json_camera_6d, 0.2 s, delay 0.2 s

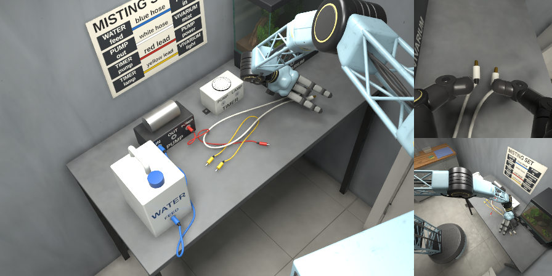R 341 -186 1469, 70 14 70, 54 54 -65, 24, tips 0 -25 158, 30 123 158, 0 23 160, -30 124 157. Camera 1106, -8 -63 -78
{"arm": {"position": [0.341, -0.186, 1.469], "rotation": [0.465, -0.832, -0.303, 0.536, 0.536, -0.652], "gripper": 0.024, "thumb": [0.000, -0.025, 0.158], "index": [0.030, 0.123, 0.158], "middle": [0.000, 0.023, 0.160], "ring": [-0.030, 0.124, 0.157]}}

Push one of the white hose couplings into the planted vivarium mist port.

{"arm": {"position": [0.365, -0.181, 1.503], "rotation": [0.368, -0.900, -0.232, 0.688, 0.432, -0.583], "gripper": 0.024, "thumb": [0.000, -0.025, 0.158], "index": [0.030, 0.125, 0.157], "middle": [0.000, 0.023, 0.160], "ring": [-0.030, 0.124, 0.157]}}
